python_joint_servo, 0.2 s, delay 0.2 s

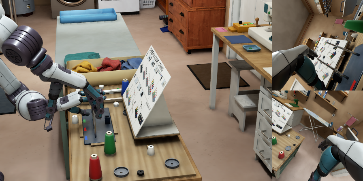R joints 32 147 -38 110 -7 26 138, 538 -624 404, 0 0 -100, 100 0 0, 119, tips 21 -14 152, 30 130 154, 6 130 155. L joints 47 25 -65 125 -64 -77 43, 620 -5 124, 84 37 -40, -53 36 -77, 119, tips 21 14 152, 34 -129 154, 9 -130 154. Torso joints 443. Base. Camera 563 -1747 971, 13 90 -41, 99 -15 -2
right.servo_j([0.564, 2.560, -0.655, 1.920, -0.120, 0.448, 2.405])
right.gripper.move(0.119)
right.move_thumb(0.021, -0.014, 0.152)
right.move_index(0.030, 0.130, 0.154)
right.move_middle(0.006, 0.130, 0.155)
left.servo_j([0.819, 0.435, -1.141, 2.176, -1.123, -1.345, 0.756])
left.gripper.move(0.119)
left.move_thumb(0.021, 0.014, 0.152)
left.move_index(0.034, -0.129, 0.154)
left.move_middle(0.009, -0.130, 0.154)
torso.move(0.443)
base.move(0.000, 0.000, 0.000)

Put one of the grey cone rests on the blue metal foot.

left.servo_j([0.874, 0.470, -1.074, 2.302, -0.801, -1.370, 0.522])
left.gripper.move(0.101)
left.move_thumb(0.022, 0.002, 0.153)
left.move_index(0.034, -0.114, 0.154)
left.move_middle(0.009, -0.118, 0.154)
